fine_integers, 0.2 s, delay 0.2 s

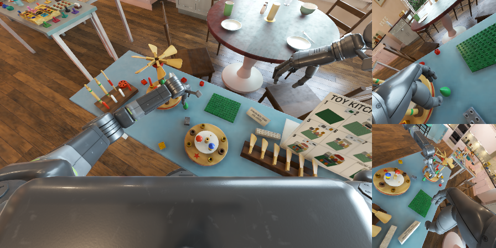R 433 -381 331, 0 0 -100, 42 91 0, 51, tips 15 14 124, 24 79 125, 6 80 125, -10 40 66, -21 39 60. L 543 2 90, 0 0 -100, -96 29 0, 48, tips 15 -15 124, 24 -79 125, 6 -79 125, -10 -40 66, -21 -39 59. Base. Head 0 62. Camera 58 -3 704, 47 0 -89, 0 -100 0
43260,-38053,33127,6680,30666,10,5087,1502,1367,12435,2379,7936,12539,587,7972,12548,-996,4050,6607,-2121,3912,5959,54313,184,9027,18671,-25246,12,4831,1456,-1534,12448,2419,-7870,12540,603,-7858,12506,-971,-4007,6575,-2150,-3932,5948,0,0,0,15,10827

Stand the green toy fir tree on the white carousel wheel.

43270,-38050,33123,6679,30659,1,5114,1531,1391,12439,2374,7894,12536,585,7977,12544,-1003,4096,6549,-2090,3916,5968,54194,171,7374,18667,-25244,12,4831,1460,-1512,12448,2417,-7888,12542,677,-7844,12504,-977,-4031,6534,-2086,-3931,5882,3,13,1,16,10823
